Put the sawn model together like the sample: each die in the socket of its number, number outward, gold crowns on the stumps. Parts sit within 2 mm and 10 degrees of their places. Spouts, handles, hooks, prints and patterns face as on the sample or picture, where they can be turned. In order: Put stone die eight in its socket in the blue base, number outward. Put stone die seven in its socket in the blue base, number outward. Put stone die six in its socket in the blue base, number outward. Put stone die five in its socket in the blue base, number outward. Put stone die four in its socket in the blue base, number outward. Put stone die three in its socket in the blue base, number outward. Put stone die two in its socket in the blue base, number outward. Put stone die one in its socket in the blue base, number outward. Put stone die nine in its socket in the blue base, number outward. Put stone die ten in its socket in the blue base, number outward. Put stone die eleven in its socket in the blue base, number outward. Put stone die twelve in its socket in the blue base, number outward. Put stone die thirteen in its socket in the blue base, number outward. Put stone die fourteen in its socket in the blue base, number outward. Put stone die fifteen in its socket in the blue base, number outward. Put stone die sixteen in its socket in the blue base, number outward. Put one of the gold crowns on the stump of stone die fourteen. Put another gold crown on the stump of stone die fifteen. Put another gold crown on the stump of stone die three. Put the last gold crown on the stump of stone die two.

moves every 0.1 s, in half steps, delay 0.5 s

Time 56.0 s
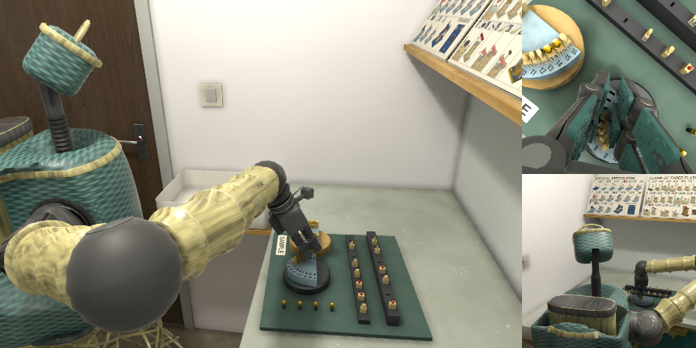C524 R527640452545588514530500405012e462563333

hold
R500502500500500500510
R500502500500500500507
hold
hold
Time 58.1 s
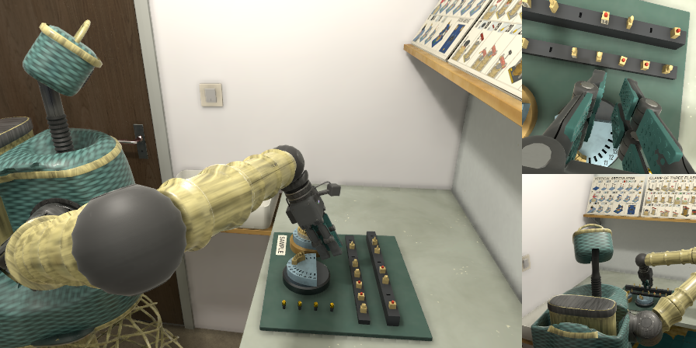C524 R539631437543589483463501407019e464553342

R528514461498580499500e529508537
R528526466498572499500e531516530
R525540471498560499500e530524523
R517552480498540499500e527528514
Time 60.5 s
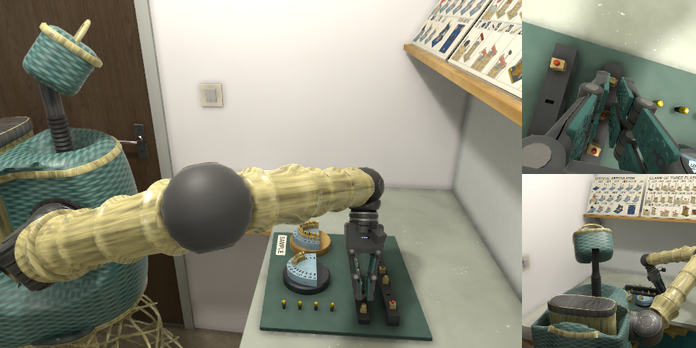C524 R553643418495588453401501512012e479556359

R472482542500420500500e470494465
R472488542500420500500e471500459
R471494543502420501500e472508457
R469496547502418501500e471514455
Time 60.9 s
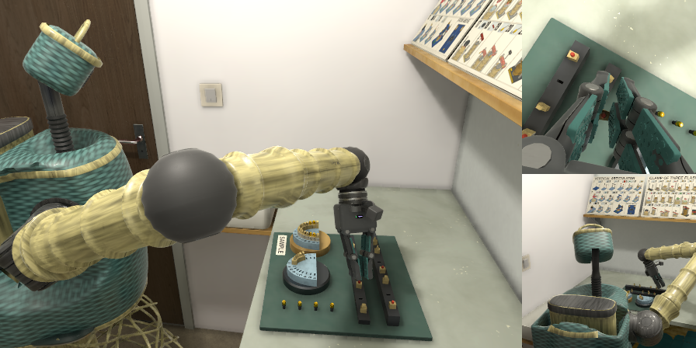C524 R549631423512588454403501476012e474551355

R466500547502418501500e473520453
R465500549502420501500e476524455
R462502552502424501500e480526460
R459502552500432500500e486524468
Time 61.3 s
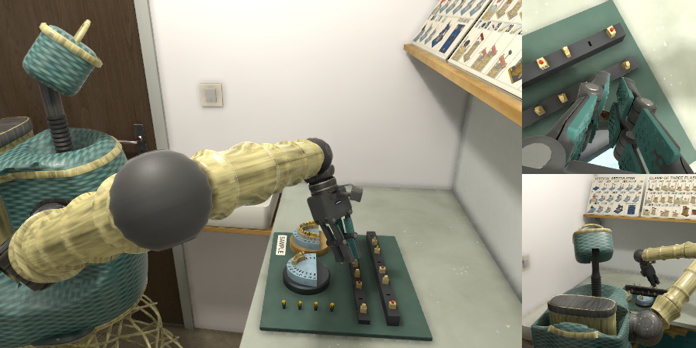C524 R544628432536588468434500425012e467550347

R461510549500448500500e495520481
R466518540502466501500
R480524525502482501500
R491522511502492501500
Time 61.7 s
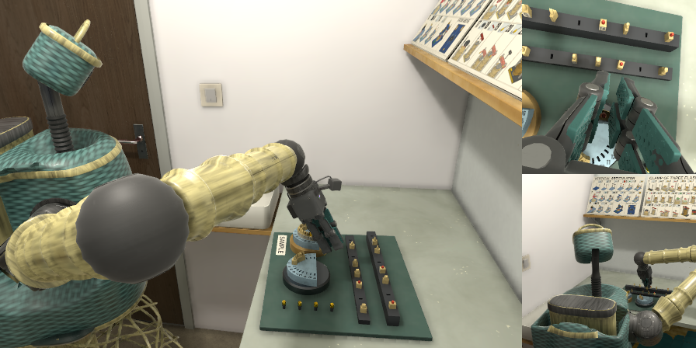C524 R536628443547588493487500401012e462554338

R496514502
hold
hold
hold
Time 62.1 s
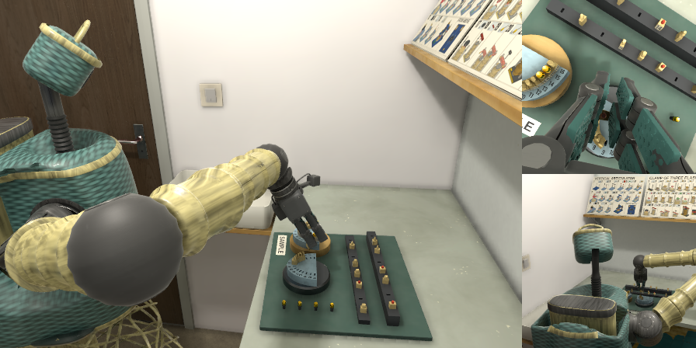C524 R529631452548588507516499401012e462557336

R502512501
R502524501499502502500
R499520502
R499510502
R497508501
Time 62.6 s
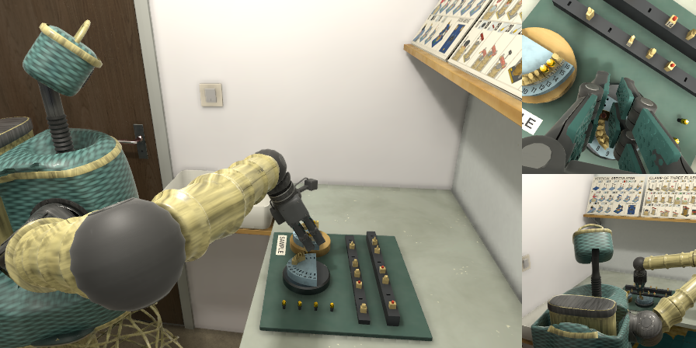C524 R529633452547588508516500401012e462558336

R498508499
R500506500
hold
hold
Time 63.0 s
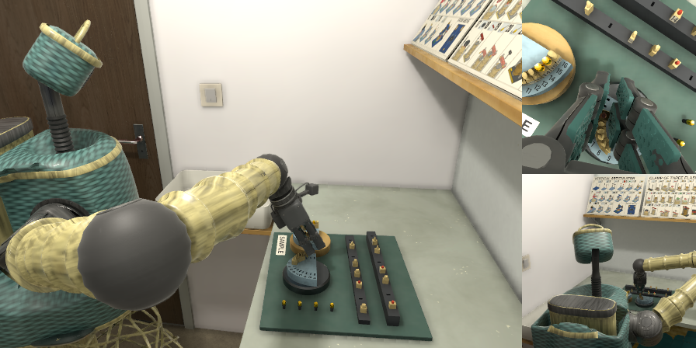C524 R529637452546588507516500401012e464559337

R500510500e505512499
R500520500
R500518500
hold
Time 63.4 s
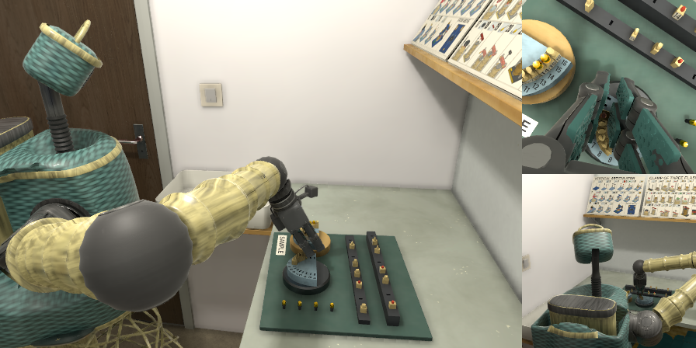C524 R529638452547588507516500401012e464559337

R499506502500500500500
R500502500
hold
hold
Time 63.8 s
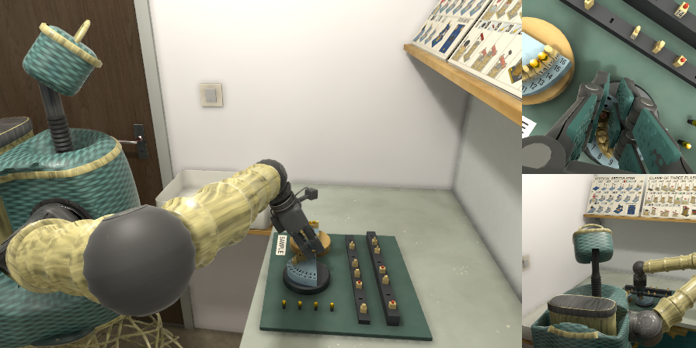C524 R529639452547588507516500401012e465561337

R499502502500500500510
R499502502500500500507
hold
R500498500
R500494500
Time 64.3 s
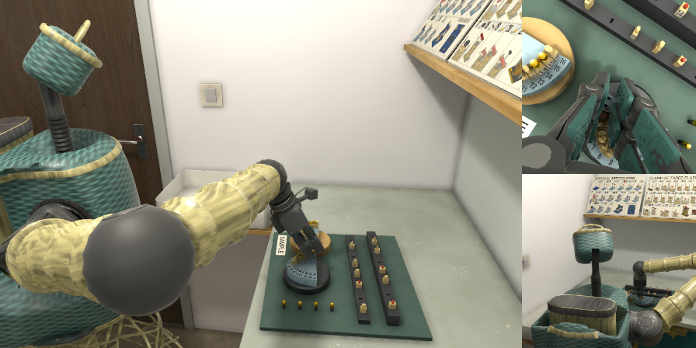C524 R529639452547588507516500401012e464561337

R500486500
R502474501
R504464498
R518464483500512500500e490490497
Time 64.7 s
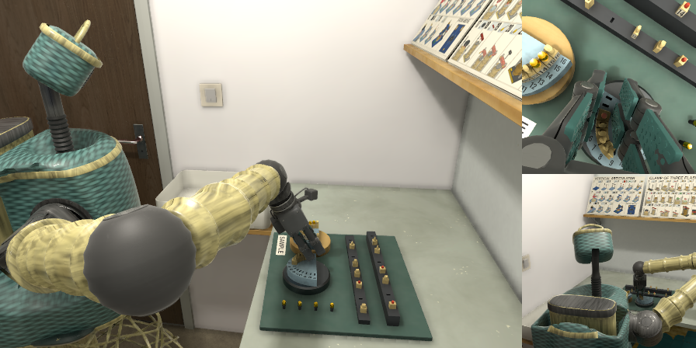C524 R528640452547588507516500401019e465561337

R543472456500530500500e493494496
R556484438500546500500e499492506
R557494437500560500500e507486516
R550498441498568499500e517484529
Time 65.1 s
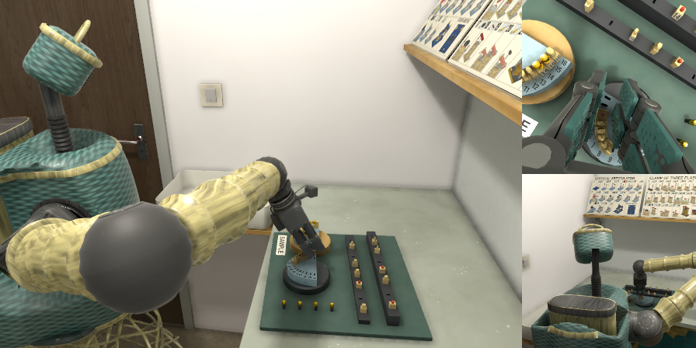C524 R529636452547588507516500401019e463558336

R549500443498574499500e522482537
R545500445498576499500e526484542
R541500448498576499500e528486543
R540500449498576499500e528490543
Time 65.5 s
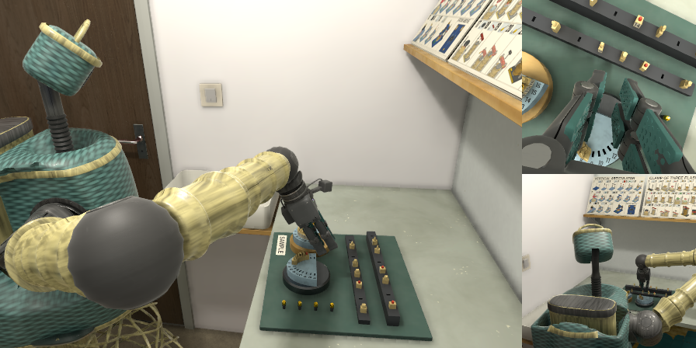C524 R538631442547588496490500400019e462557337

R540500449498576499500e529496541
R540500449498576499500e530500539
R542500446497574501500e530504535
R545504445498566499500e529512529
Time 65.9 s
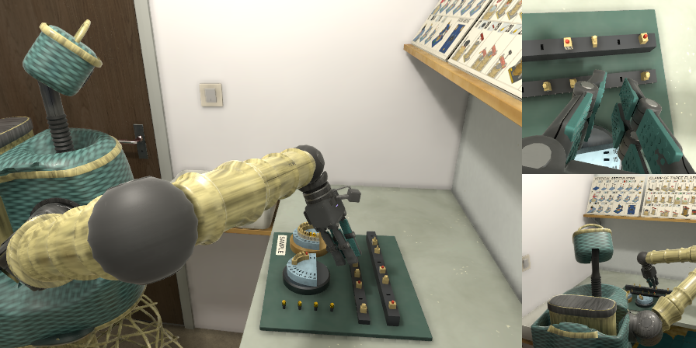C524 R548631429538588472440501420019e467554345

R548514447498556499500e526518523
R540532454500542500500e526526516
R526548473498524499500e521526508
R510550487498510499500e515524502
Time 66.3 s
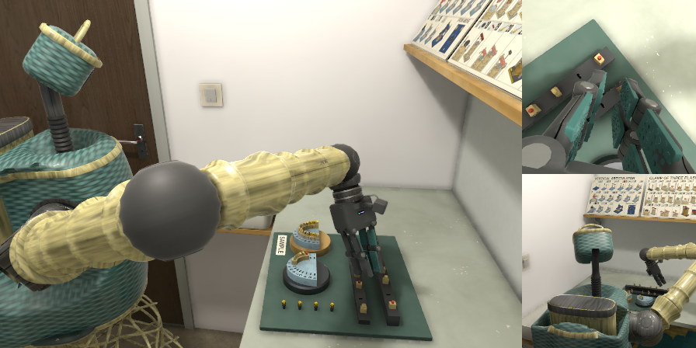C524 R557631417517588456406501465019e474554352

R504536498
R500522500
hold
hold
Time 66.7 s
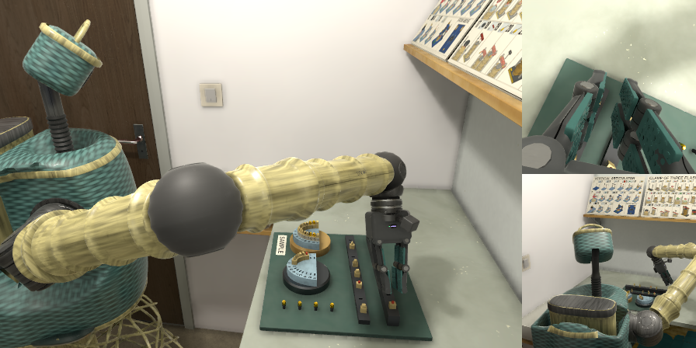C524 R566635407499588453400500502019e479559356

R499498502
hold
hold
hold
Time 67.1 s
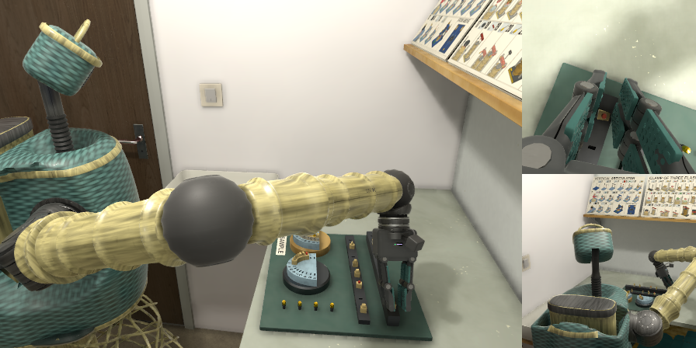C524 R567643406498588453400500505019e480561356

R499498502
hold
hold
hold
R500500500500500500481
R500502500
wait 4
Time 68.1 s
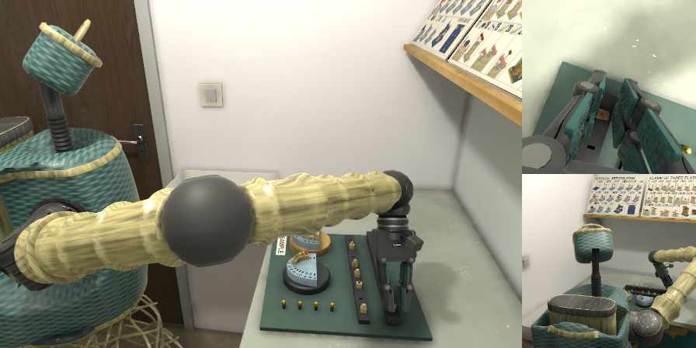C524 R566643406498588453400501504019e480561356

hold
hold
R499490502
R499478502
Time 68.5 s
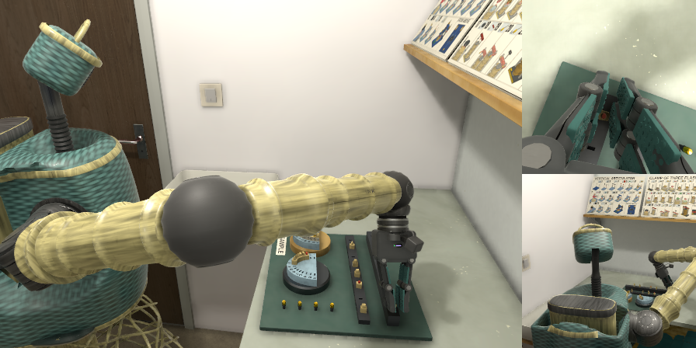C524 R566643406498588453400501504012e480561356

R498462503500498500500e490488497
R492452509500492500500e486482496
R477446526500474500500e477472491
R462446547500456500500e471466487
R455464559500442500500e469470481
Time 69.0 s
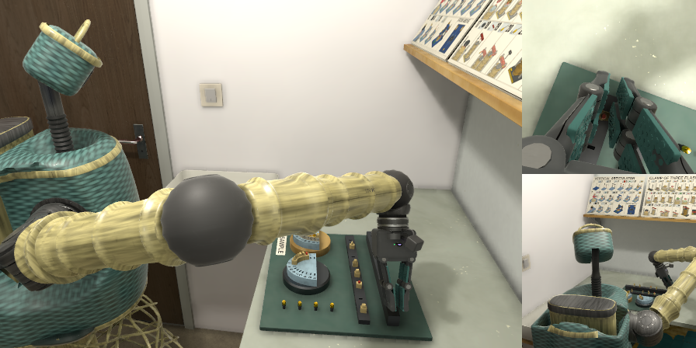C524 R566641406499588453400501504012e480560356

R454484561500434500500e472484476
R457498558499428502500e473494467
R458500557502426501500e474500466
R457500558502424501500e473504463
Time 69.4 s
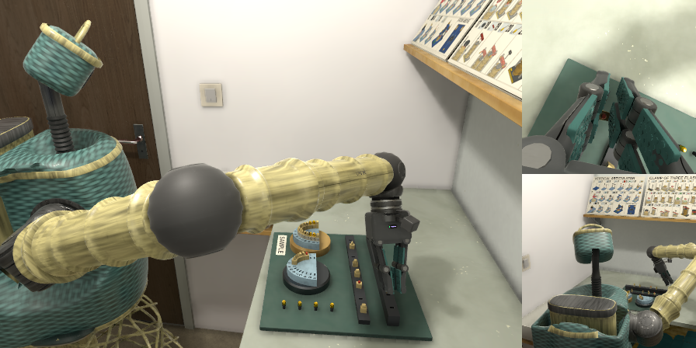C524 R562630411508588453401501486012e475554354

R457500558502424501500e475510461
R456500560502426501500e478512463
R454500564502426501500e479514466
R449500565502432501500e483514473
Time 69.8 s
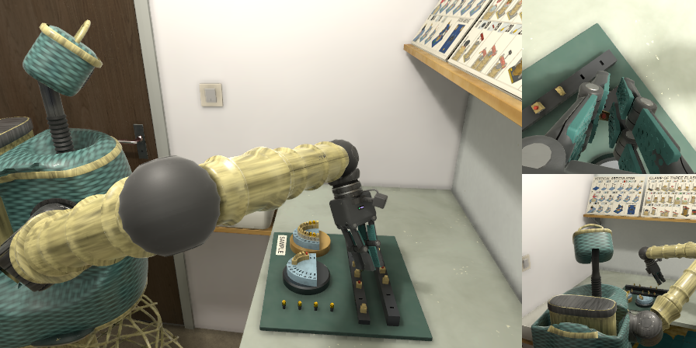C524 R553628424530588463422500438012e469552349

R447500564502442501500e491512480
R453508558502458501500e500508493
R461518549502472501500e508508502
R474524531500484500500e511510505
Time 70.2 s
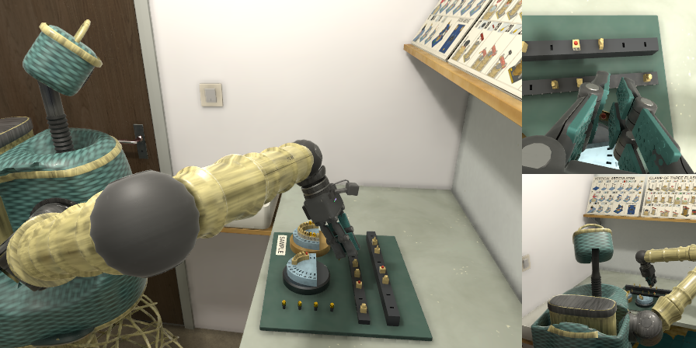C524 R543628438545588484467500406012e464554341

R490524513
R498516503
hold
hold
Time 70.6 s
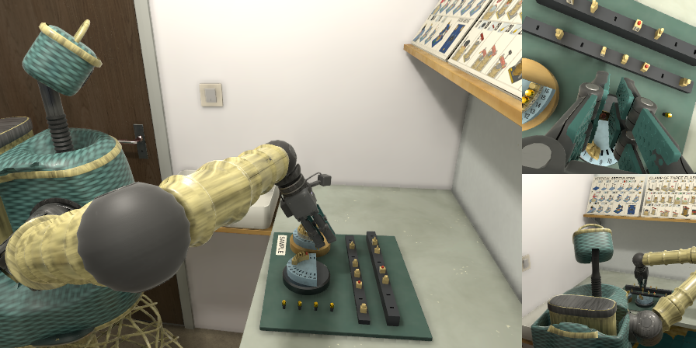C524 R533630450548588500500500400012e464555340

R501512498502500501500
R501522498503500499500
R498522499
R497512501
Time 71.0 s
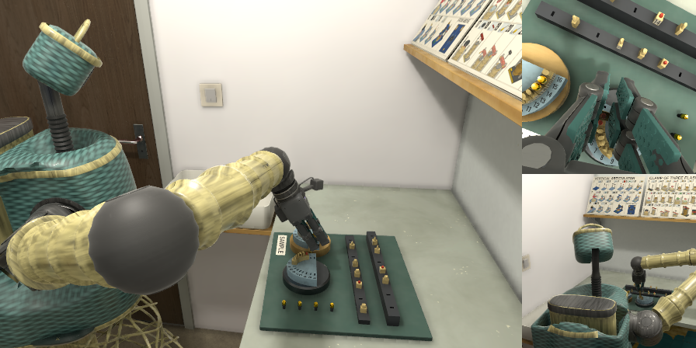C524 R531633452548588501503500400012e465557340

R499508502
R499508502
hold
hold
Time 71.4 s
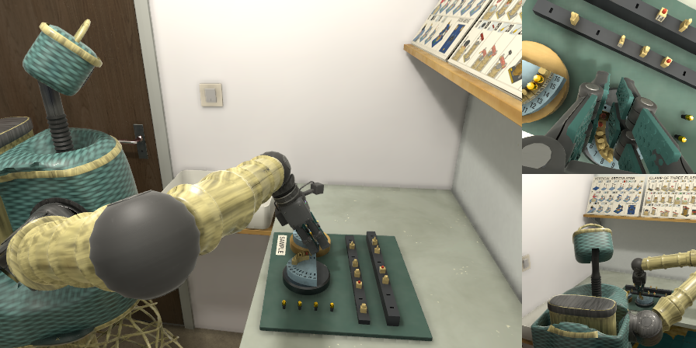C524 R532637451548588502503501400012e466558339

R500516500502500501500
R500526500
R500524500
hold
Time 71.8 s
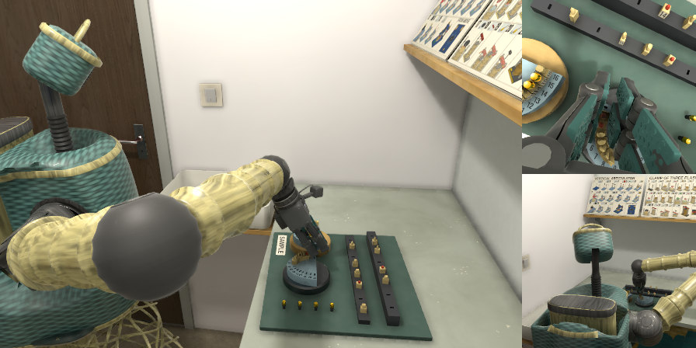C524 R531638452548587502503501400012e466558340

R500512500
R500504500e502506501
Re501506498
R500502500
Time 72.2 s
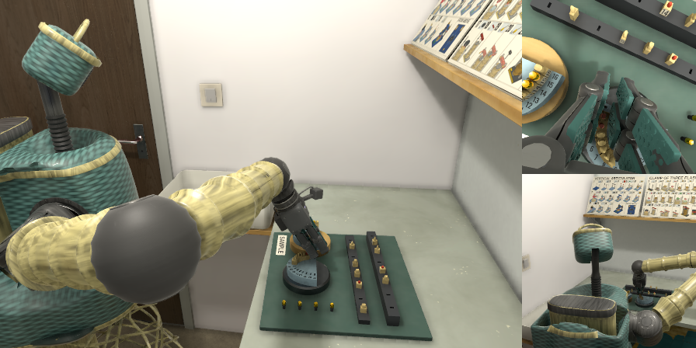C524 R531639452548587503503502400012e466559339

hold
hold
R499502502500500500510
R499502502500500500507
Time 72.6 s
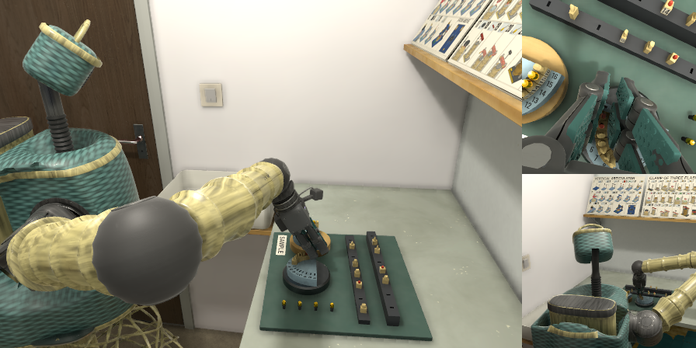C524 R531639452548588503503502400012e466560339

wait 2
R500496500499500502500
R502490501498500503500
R503488502498500511500
R504492500499500518500
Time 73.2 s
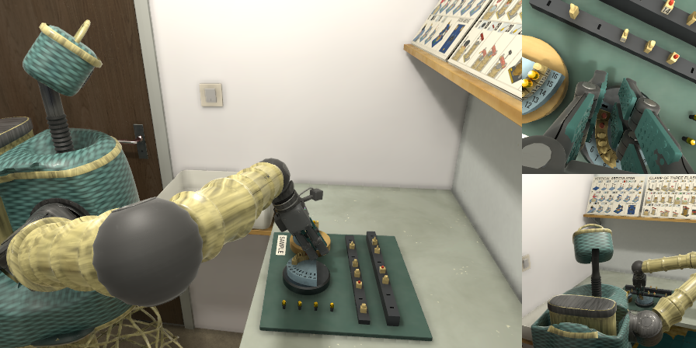C524 R531640452548588503503502400019e466560339

R507496500499500525500e513506510
R506498501497500531500
R506498501498500534500
R505498503498500534500
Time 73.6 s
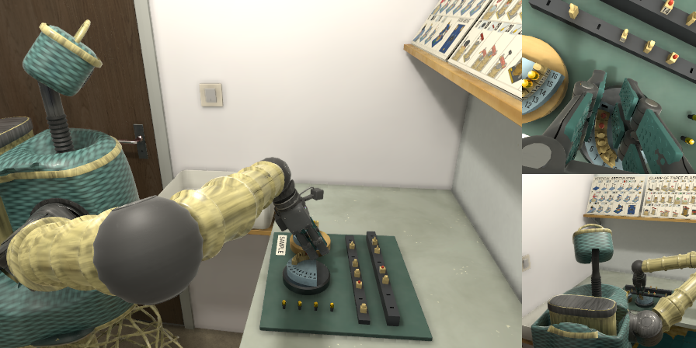C524 R531638452546589502503501400019e467559340

R503498502498500529500e522512518
R502498501498500522500
R499498502500500512500
hold
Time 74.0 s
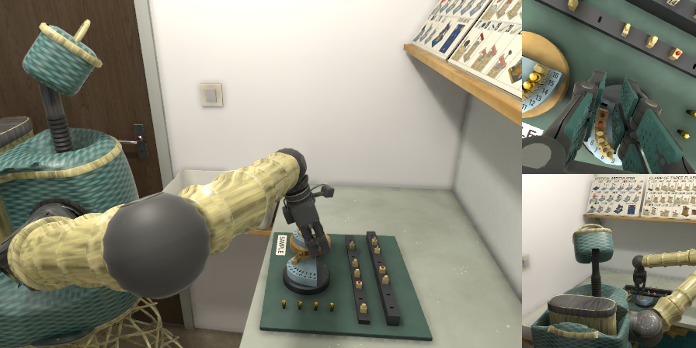C524 R533638452528596501502500400019e470559343

hold
hold
R500500500
hold
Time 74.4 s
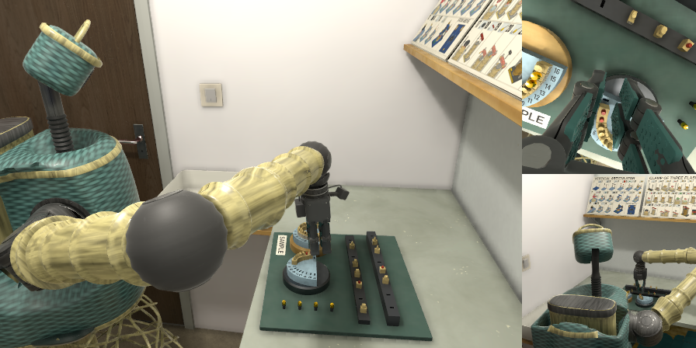C524 R533637452508600500502500400019e473561346

R500500500499500502481
R500504500
hold
R500502500
R500502500
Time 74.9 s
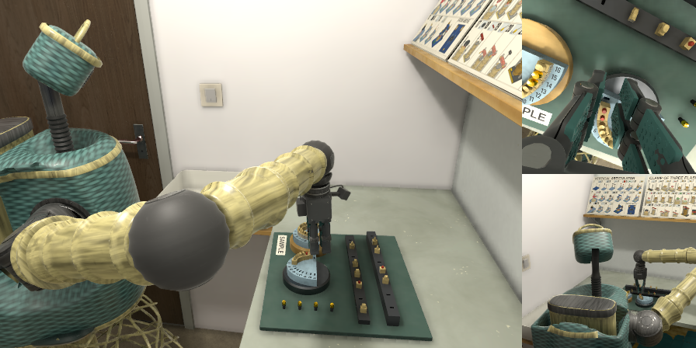C524 R533637452508600501502500400019e473561346

R500504500
R500508500
R502512501
R502518501
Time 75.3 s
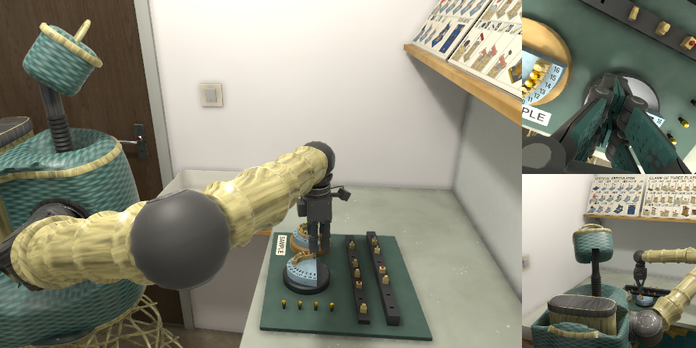C524 R533638452507600500502500400000e474561346

R502524501
R502528501
R503526499499500497500
R503520499
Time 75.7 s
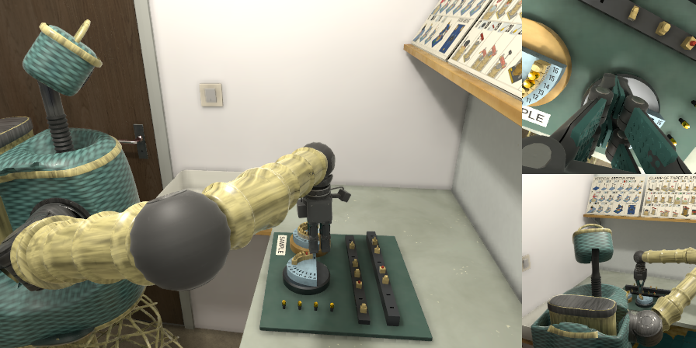C524 R533638452507600500502500400000e474561346

R500508500e499506495
R500502500
R500500500
hold
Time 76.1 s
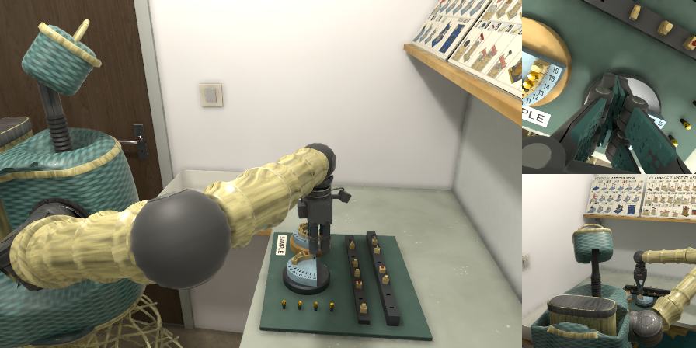C524 R533639452506600500502500400000e474561347

hold
hold
R500494500
R500486500
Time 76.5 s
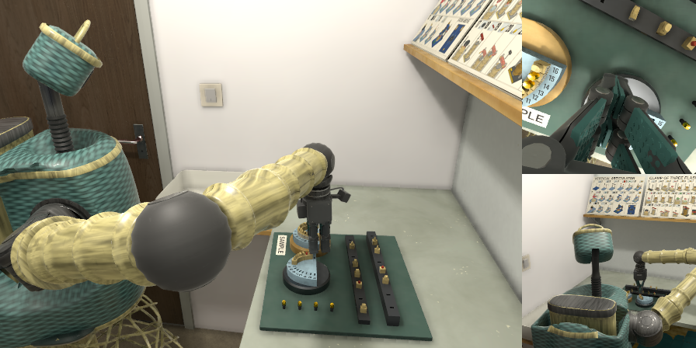C524 R533639452508600500502500400000e474562346

R499486502
R499494502
hold
hold
hold
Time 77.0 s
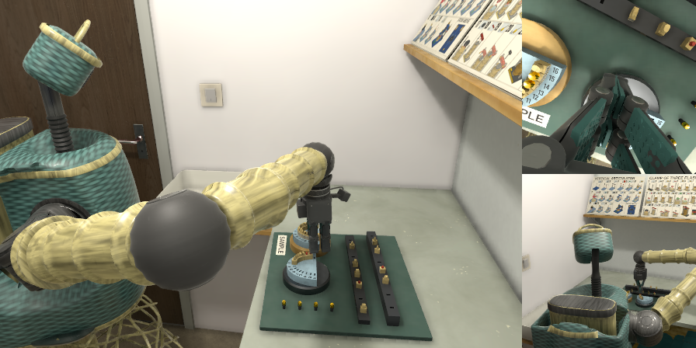C524 R533637452508600500502500400000e473561346

R500490500500500500519
R502482501
R507478497
R516480493499506497500e498498499
R534488483499528495500e497496501
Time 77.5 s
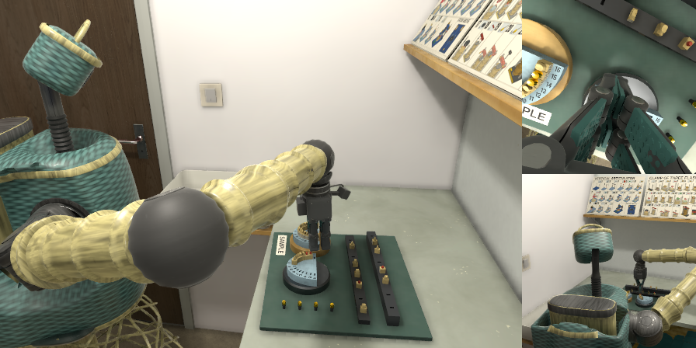C524 R533637452508600500502500400000e473560346

R544496473499550490500e495486504
R544498470496566484500e494476510
R535496472493574481500e496468521
R531496477490578482500e501462536
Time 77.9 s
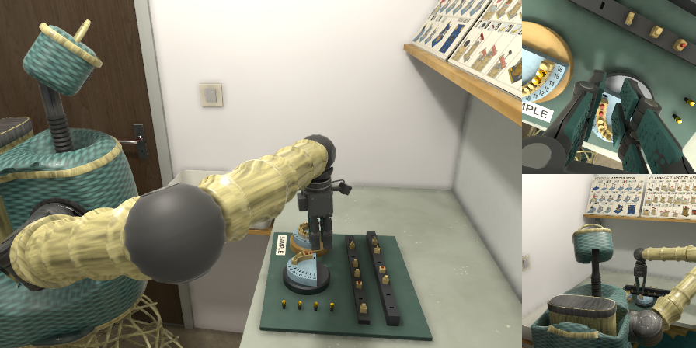C524 R535632451509600500501500400019e472559346

R527498479489580484500e507460546
R525500482485580486500e514462558
R524504484484580488500e521466566
R524510487481580489500e527474575
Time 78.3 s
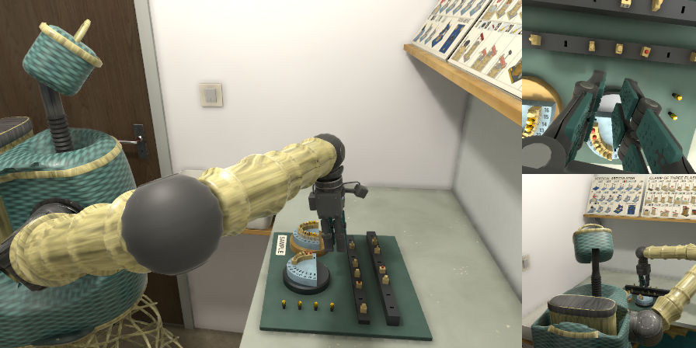C524 R544632445517598492457500410019e471555349

R523514488479576492500e532484578
R522526490482572496500e538498577
R520536494485564498500e538512565
R512548496488544500500e533522546
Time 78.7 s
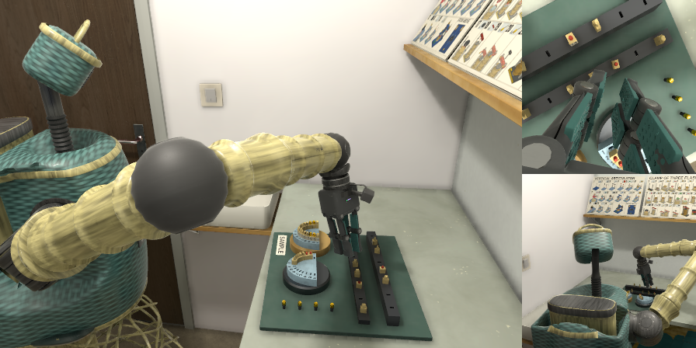C524 R550632440516595472413500450019e474547360

R503552499493522500500e527524526
R500542500497510498500e516518512
R500528500
R499512502
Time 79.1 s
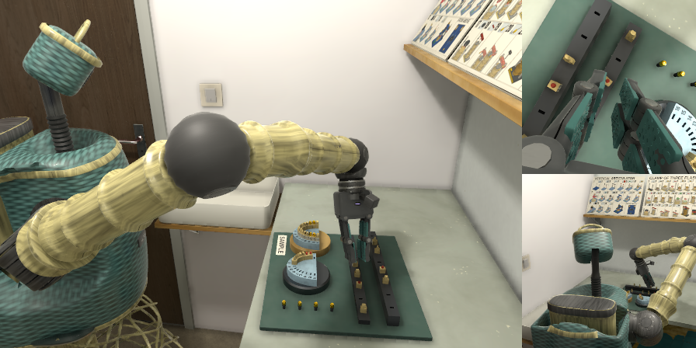C524 R554637438499590456400500502019e482546376

R499502502
hold
R500500500
hold
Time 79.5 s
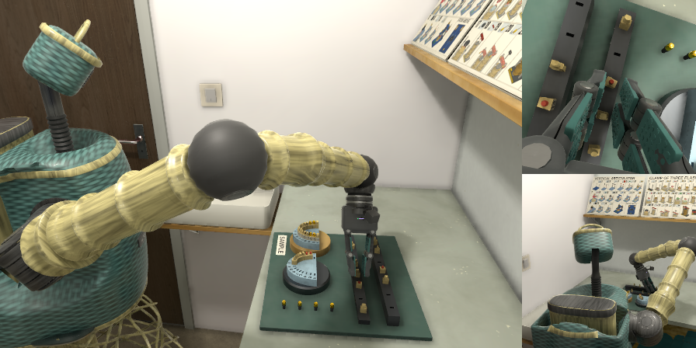C524 R555646438495588453401501513019e486550379

hold
R500500500500500500481
R500502500
hold
R499502502
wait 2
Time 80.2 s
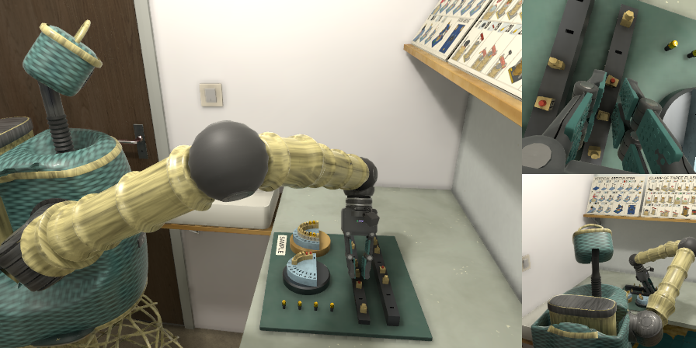C524 R555647438495588453401501513019e486550379

hold
R500492500
R500482500
R499466502500496500500e491488495
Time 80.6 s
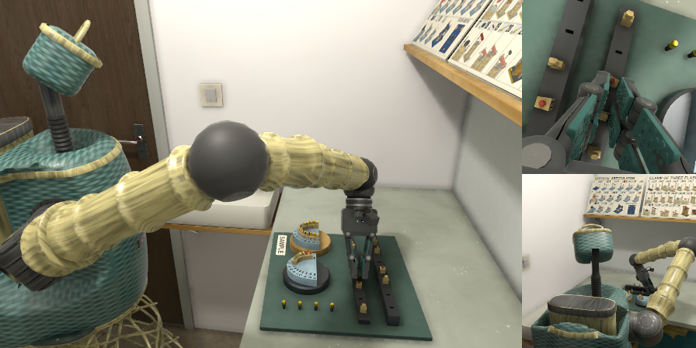C524 R555647438495588453401501513012e486550380

R497456501500488500500e486482492
R493446503499466502500e475472483
R489442507499442502500e467468470
R483448513500428500500e460470457
R476462516502422501500e458476449
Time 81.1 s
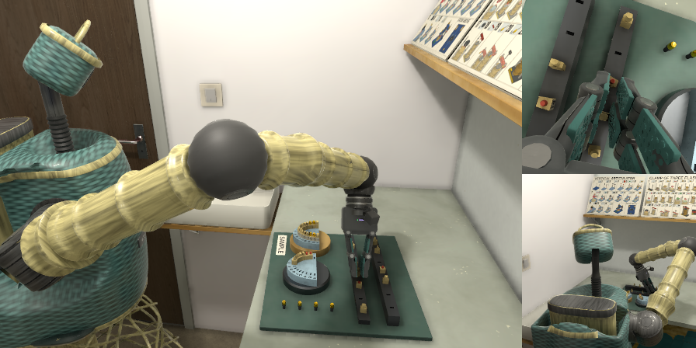C524 R555644438495588453401501513012e485549379

R472476518500418500500e460486443
R468484522500418500500e463496438
R464494525502418501500e465506434
R461498525502420501500e465514430
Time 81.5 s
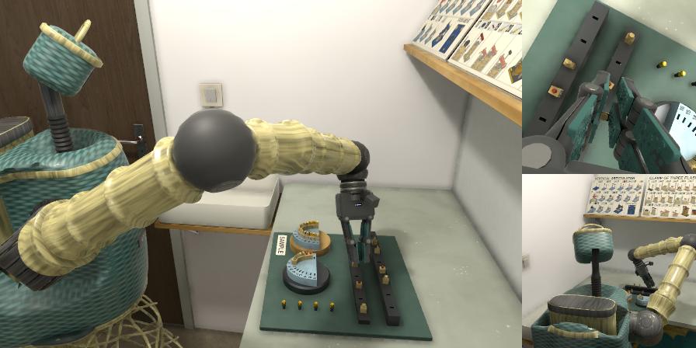C524 R553633439509588453402500481012e478543373

R458500526502424501500e468520434
R456502527502430501500e471522440
R459510524500446500500e481522454
R465518519500462500500
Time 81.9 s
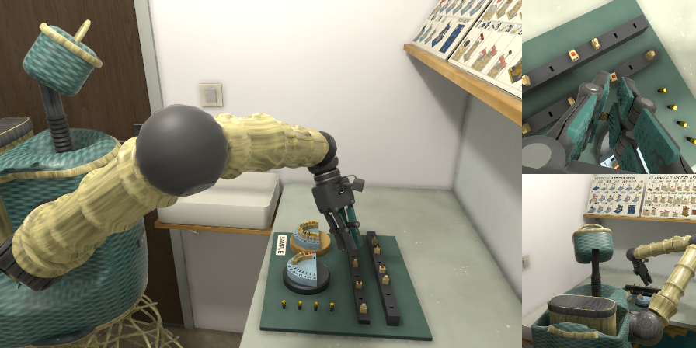C524 R547628443534588467431500428012e470541361

R478524513502478501500
R490522505
R496514502
hold
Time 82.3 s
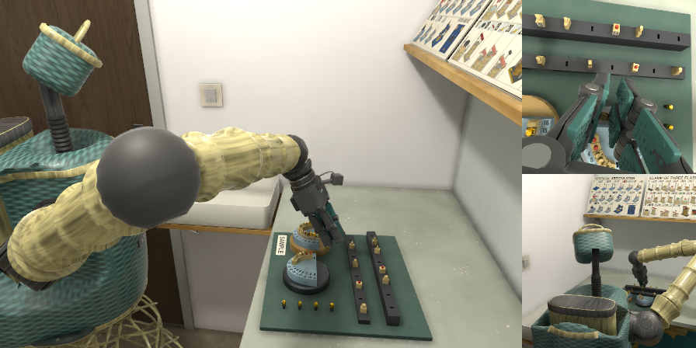C524 R538628449547588490478500402012e464545348

hold
hold
R501512498501498498500
R501522498504498498500
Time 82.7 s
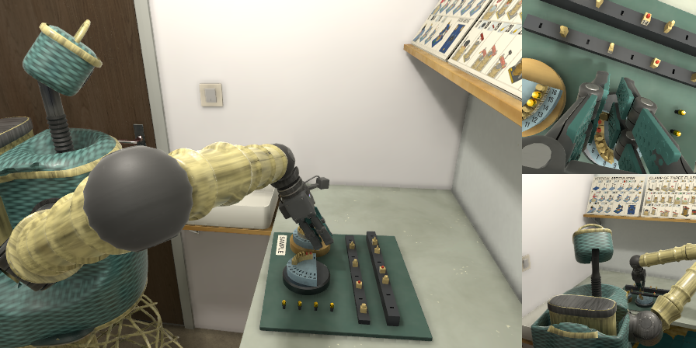C524 R534633451547588496492500400012e464547346

R500520500
R497512501
R497508501
R499508502
